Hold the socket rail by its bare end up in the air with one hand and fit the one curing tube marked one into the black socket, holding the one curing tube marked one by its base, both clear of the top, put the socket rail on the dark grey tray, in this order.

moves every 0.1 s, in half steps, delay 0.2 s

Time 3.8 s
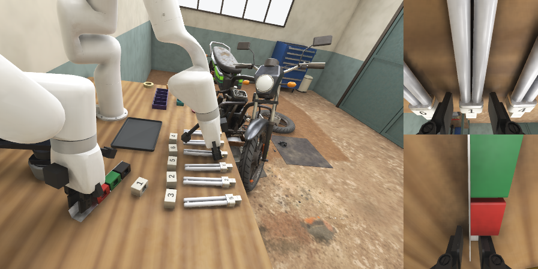C534 R445604315495598483595500468020e412472258 L533604378537593502495500600048e447478403

L500500500500500500460
hold
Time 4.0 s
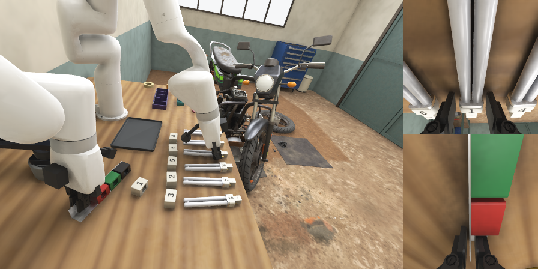C534 R445604315494598483595500468006e412472258 L533604378537593502495500600037e447478403

hold
hold
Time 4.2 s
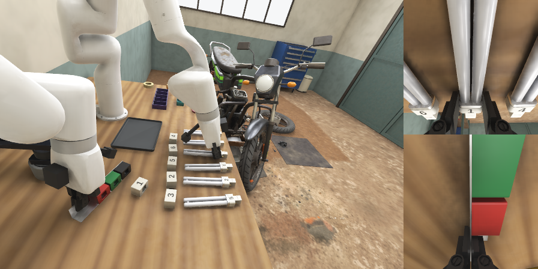C534 R445604315494598483595500468001e412472258 L533604378537593502495500600031e447478403

hold
hold
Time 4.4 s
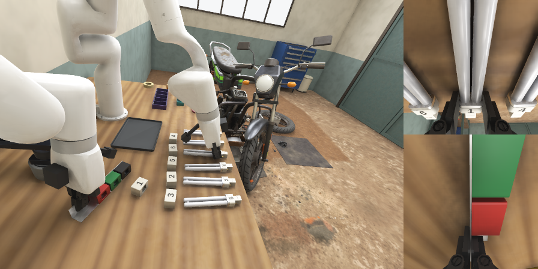C534 R445604315494598483595500468001e412472258 L533604378537593502495500600031e447478403

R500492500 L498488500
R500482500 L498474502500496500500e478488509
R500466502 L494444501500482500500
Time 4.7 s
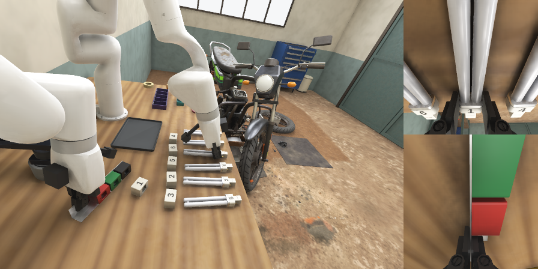C534 R445604315494598483595500468001e412472258 L533604378537593502495500600031e447478403

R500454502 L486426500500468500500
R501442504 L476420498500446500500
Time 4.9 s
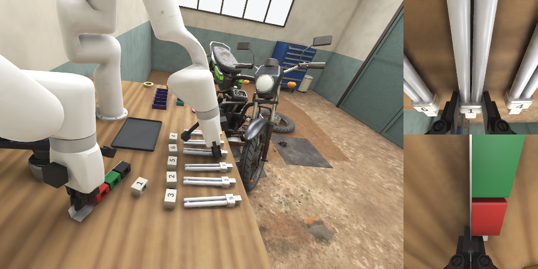C534 R445602315494598483595500468001e410473256 L533602379538593502494500600031e445477404

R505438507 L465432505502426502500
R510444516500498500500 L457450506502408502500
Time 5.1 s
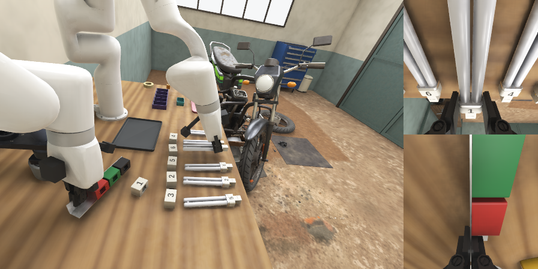C534 R445598315495599484595500468001e406475251 L532595378537593505484501599032e439474407

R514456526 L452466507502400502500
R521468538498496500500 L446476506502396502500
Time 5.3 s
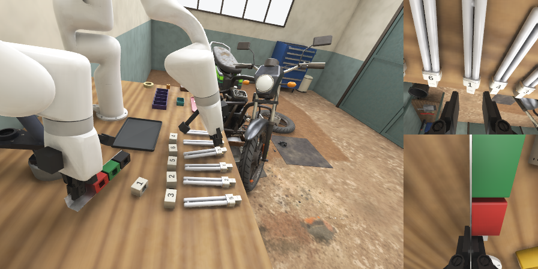C534 R446592316495599484595500468001e402478246 L528588379534593513461501592032e435471411

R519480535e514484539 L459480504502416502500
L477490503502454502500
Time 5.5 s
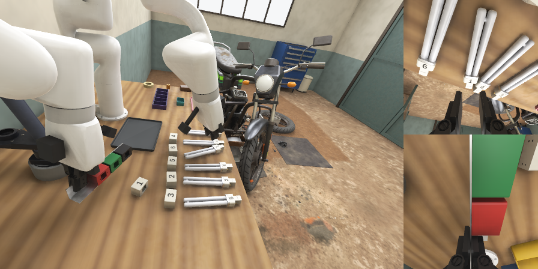C534 R447588318494599484595500469001e402478246 L523584380528593523433501574019e433471413

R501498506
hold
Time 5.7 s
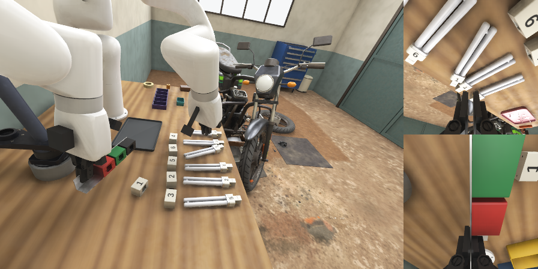C534 R449585322495598483595500470001e404476251 L519582380519593530413501550002e432471412

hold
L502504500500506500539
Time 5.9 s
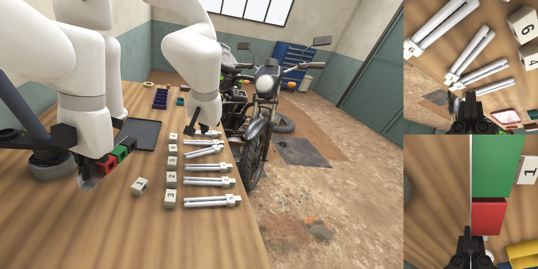C534 R449585322495598483595500470001e404476251 L518582380516593532410500544000e432471412

L506510501500514500500
L514522504500530500500
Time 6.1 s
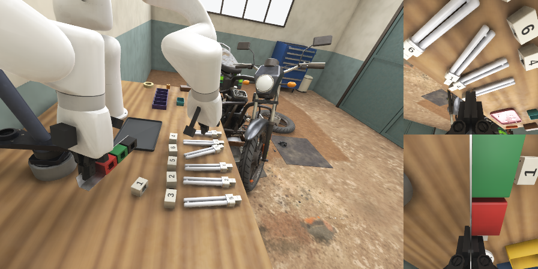C534 R449585323495598483595500470001e404476251 L518582380516593532410500544000e432471412

L521530505500544498500
L525540508502556498500
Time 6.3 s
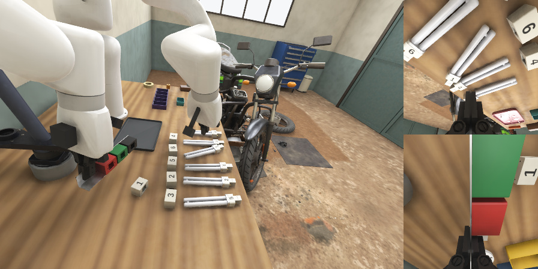C534 R449585323495598483595500470001e404476251 L518583380517593531412500548000e432471411

L529544507502560498500
L525544506500556500500
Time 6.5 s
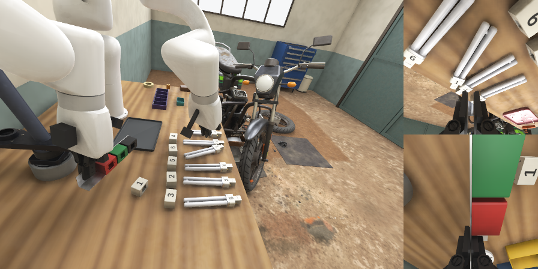C534 R449585323495598483595500470001e404476251 L521586381522593529420500560011e433471411

L521536507498544500500
L516530504498528498500
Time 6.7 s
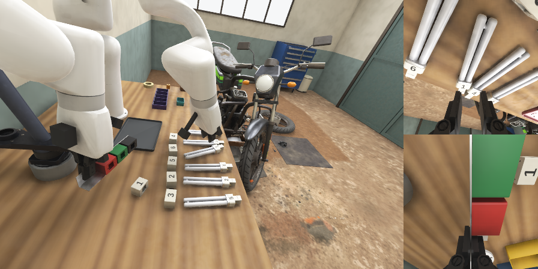C534 R449585323495598483595500470001e404476251 L523590381528593525434500575029e434472409

L510530503500516498500
L506532503
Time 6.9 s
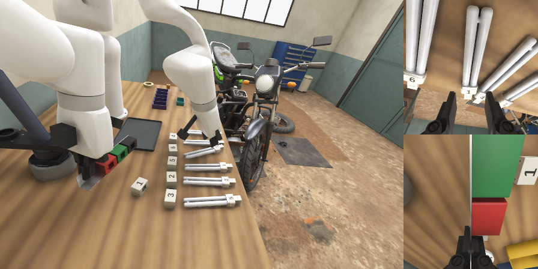C534 R449585323495598483595500470001e404476251 L526594382531593520447500585039e436473408

L507534505
L506532503
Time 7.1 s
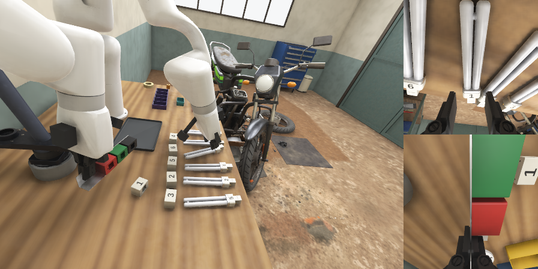C534 R449585323495598483595500470001e404476251 L527597382533593518452500588039e438474406

L506526503
L502518500
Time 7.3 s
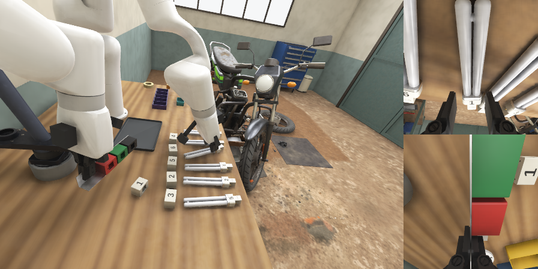C534 R449585323495598483595500470001e404476251 L527600382533593518453500588039e440475403

L504512503
L505506497500502500500
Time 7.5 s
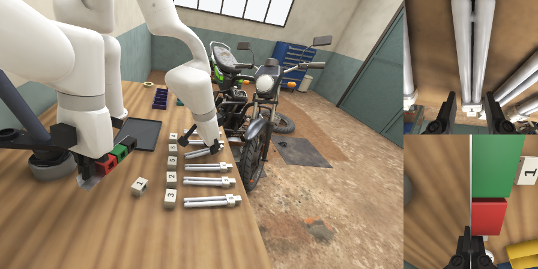C534 R449585323495598483595500470001e404476251 L528603382533593518453500588039e441476401

L505502491500506500500
L506498487498512500500
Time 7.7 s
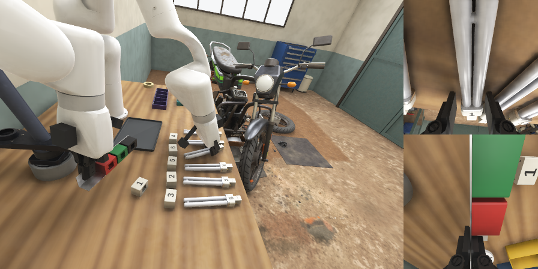C534 R449585323495598483595500470001e404476251 L528604383533593518453500588039e442477400

L505500491500514500500
L509500495500512500500
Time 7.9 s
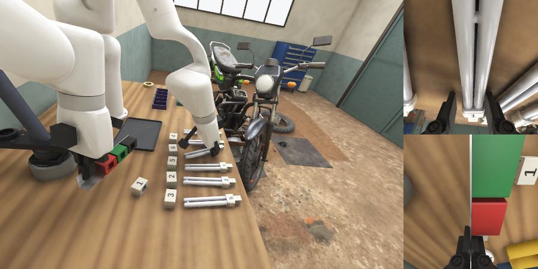C534 R449585323495598483595500470001e404476251 L529604382533593517454500589039e442477400

L514500504500508500500
L515500510
